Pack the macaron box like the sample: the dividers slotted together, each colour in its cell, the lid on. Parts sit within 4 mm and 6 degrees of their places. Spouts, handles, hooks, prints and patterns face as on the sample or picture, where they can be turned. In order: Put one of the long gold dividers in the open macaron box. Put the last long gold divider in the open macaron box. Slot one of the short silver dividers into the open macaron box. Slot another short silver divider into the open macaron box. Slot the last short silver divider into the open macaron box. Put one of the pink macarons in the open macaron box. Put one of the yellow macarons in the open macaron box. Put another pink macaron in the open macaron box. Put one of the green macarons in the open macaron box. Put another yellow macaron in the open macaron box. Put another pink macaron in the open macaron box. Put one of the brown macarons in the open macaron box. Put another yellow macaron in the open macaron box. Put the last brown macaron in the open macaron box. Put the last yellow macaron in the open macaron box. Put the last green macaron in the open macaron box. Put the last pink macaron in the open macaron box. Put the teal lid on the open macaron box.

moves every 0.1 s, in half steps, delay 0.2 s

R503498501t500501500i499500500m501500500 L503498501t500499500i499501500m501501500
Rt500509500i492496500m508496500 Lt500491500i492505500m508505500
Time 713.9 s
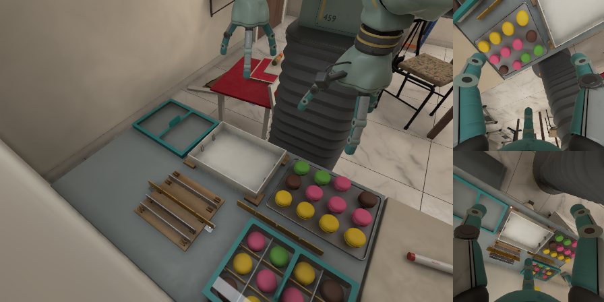C549 R511576402500600500582500443142t500418647i571541647m429541647e458535444 L556579341500600500418500557142t500582647i571459647m429459647e622526318

R503500501t500512500i490494500m510494500 L503500501t500488500i490506500m510506500
R503502501t500511500i491494500m509494500 Lt500489500i490505500m510505500
Rt500508499i491495499m509495499 Lt500492500i490505500m509505500
Rt500506500i491495500m509495500 Lt500494500i490505500m510505500
Rt500505500i491495500m509495500 Lt500495500i491506500m510506500
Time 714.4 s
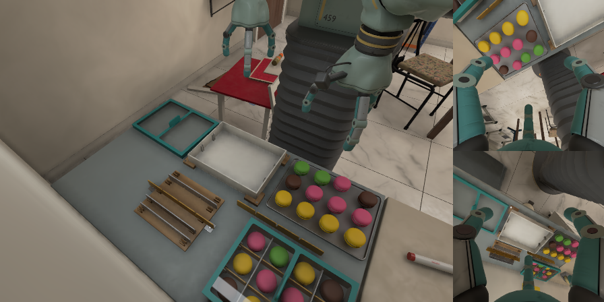C549 R511576402500600500582500443122t500431647i560535647m440535647e458535444 L556580341500600500418500557122t500569647i560465647m440465647e622526318

Rt500506500i490494500m510494500 Lt500495500i491506500m509506500
Rt500507500i490494500m510494500 Lt500493500i490506500m510506500
Rt500508500i490494500m510494500 Lt500492500i490506500m510506500
R503496503t500508500i490494500m510494500 Lt500492500i490506500m510506500
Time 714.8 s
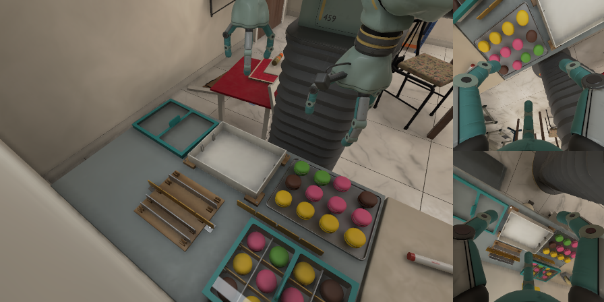C549 R511576402500600500582500443103t500437647i550529647m450529647e458535444 L556580341500600500418500557103t500563647i550471647m450471647e622526318

Rt500508500i490494500m510494500 L503496503t500492500i490506500m510506500
R504494505t500508500i490494500m510494500 Lt500492500i489506500m511506500
Rt500508500i489494500m511494500 Lt500492500i490506500m510506500
R503496503t500511500i489494500m511494500 L503498503t500489500i495503500m505503500
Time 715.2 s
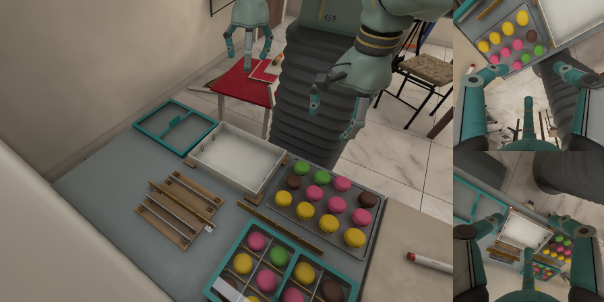C549 R511576402500600500582500443078t500447647i538522647m462522647e458535444 L556580341500600500418500557078t500553647i538478647m462478647e622526318

Rt500512500i489494500m511494500 Lt500488500i496502500m504502500
Rt500512500i495497500m505497500 Lt500488500
Rt500512500i495497500m505497500 Lt500496499i493504498m507504498
Rt500513500i496498500m504498500 Lt500499500i499501500m501500500
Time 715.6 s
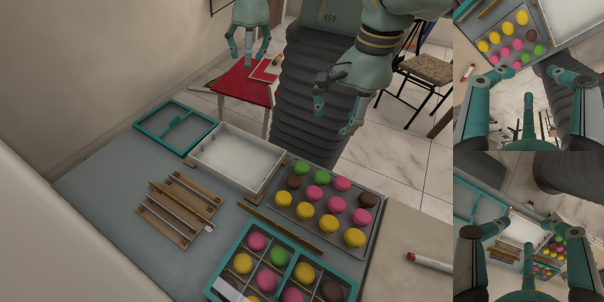C549 R512576403500600500582500443051t500460647i526515647m474515647e458535444 L556579341500600500418500557057t500541647i530483647m470483647e622526318

Rt500504499i493496498m507496498 Lt500494498i495503498m505503498
Rt500501500i498499500m502499500 Lt500486496i487507495m513508495
Rt500503499i496498498m504498498 Lt500498500i499500500m501500500 B502497503
Rt500514495i487492493m513492493 Lt500502502i506497502m494497502 B510488512
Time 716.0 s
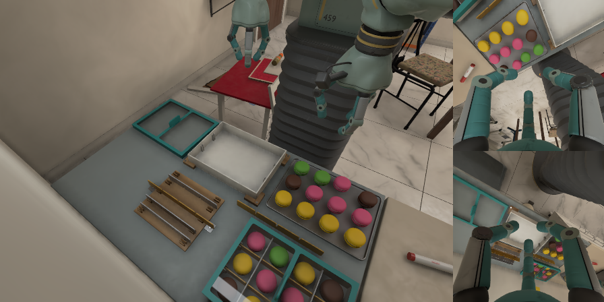C549 R512576402500600500582500443033t500473647i520512647m480512647e458535444 L556580341500600500418500557047t500535646i526485646m474485646e622526318

Rt500503500i501501500m499501500 Li509495503 B520475525
Rt500502499i498499499m502499499 B531464538
Rt500496503i508505504m492505504 B537457545
B540454548
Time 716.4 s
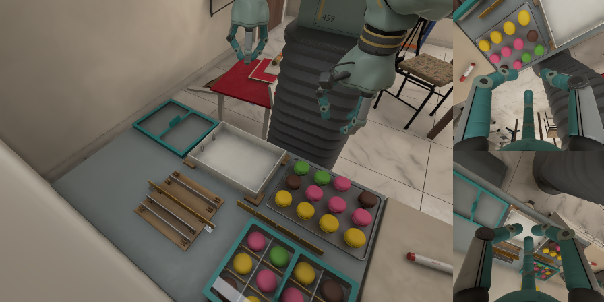C549 R508575398499600500585501447019t500480645i514508644m487508644e448535435 L556579339499600500415499553046t500531647i526485646m473485646e619526319

B537457545
B530464538
Ri501500500 B520476525
B509489512
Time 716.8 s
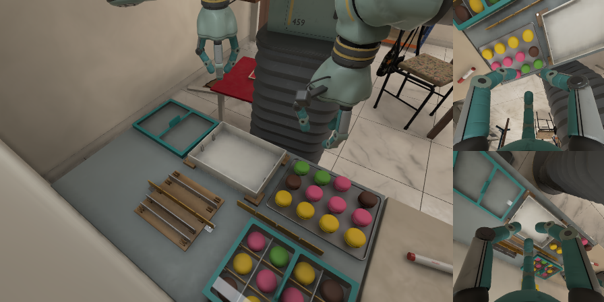C549 R488577384501600500590499457029t500477647i519511647m481511647e429535414 L542580331501600500409501542047t500532647i527484647m472484647e613526320

hold
hold
hold
hold
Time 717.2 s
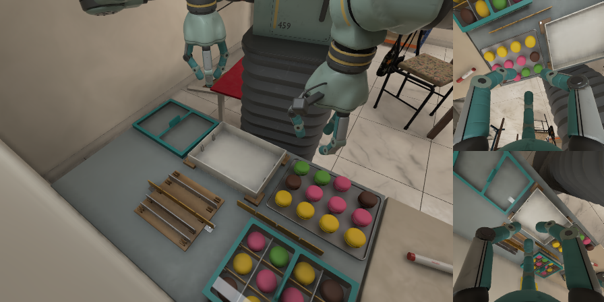C549 R487576381500600500592500461030t500477647i520511646m481512647e426534409 L543579330500600500408500539047t500532647i527484647m472484647e613526321

hold
hold
hold
hold
